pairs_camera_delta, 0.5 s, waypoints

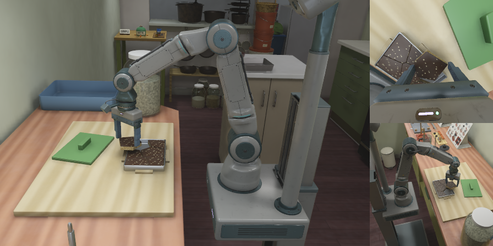R -209 58 1216, -4 91 41, -80 -28 54, 86. Base. Camera 649, 3 -91 -41

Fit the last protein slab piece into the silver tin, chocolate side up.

position x=+32 y=-10 z=+44 rotation rx=-0.7 ry=+12.4 rz=+5.5 grip=-2 | base forward=+0 left=+0 turn_left=+0.0
